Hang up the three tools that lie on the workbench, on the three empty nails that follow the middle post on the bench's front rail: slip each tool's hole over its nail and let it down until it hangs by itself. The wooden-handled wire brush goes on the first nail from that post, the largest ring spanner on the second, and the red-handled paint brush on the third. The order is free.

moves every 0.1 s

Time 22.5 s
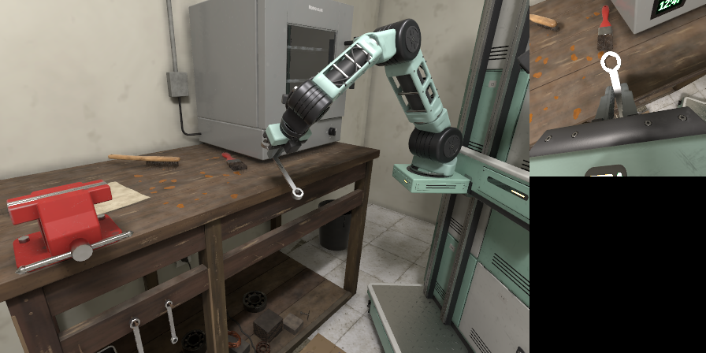C519 R509554449468566567588495547014e588479458

R539537472515503504500
R535541476516501506500
R531545480517499508500
R527549483517498509500
R522552487517496510500
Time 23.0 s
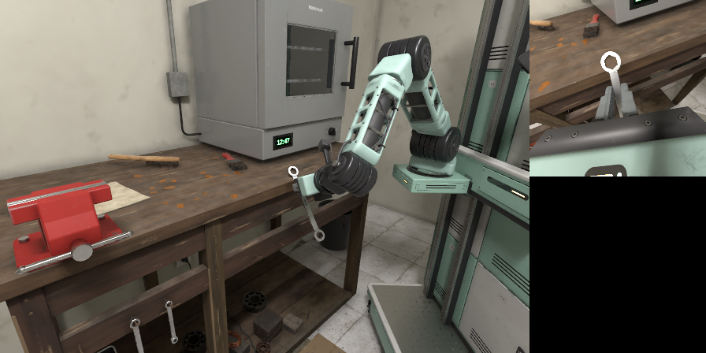C519 R526575438462541583589493545014e587493438

R516554490516494510500
R511556494515492511500
R506558498515492511500e493565463
R502559501514491511500e494570468
R497559503512491510500e495573474
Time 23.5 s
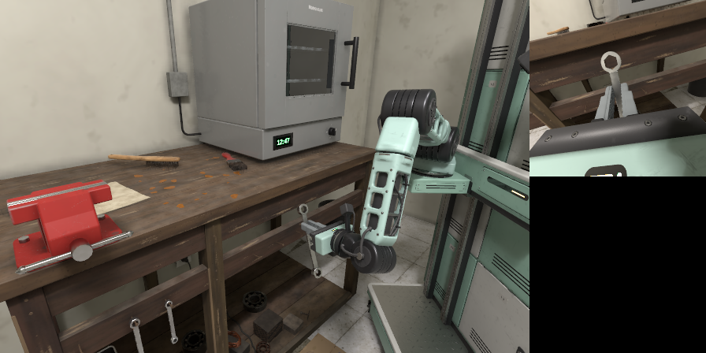C519 R530604435447510584584497554014e584522418

R493558506511490510500e498575479
R489557509510490510500e499576486
R487552511509491508500
R486545512507493506500
R487534512504495504500
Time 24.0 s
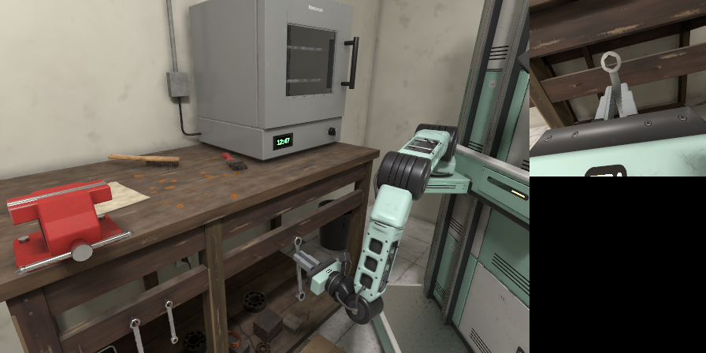C519 R525631439435487575576499566014e584557412

R489522512502497502500
R492511509
R495504506
R497500503
R499500502500500501500
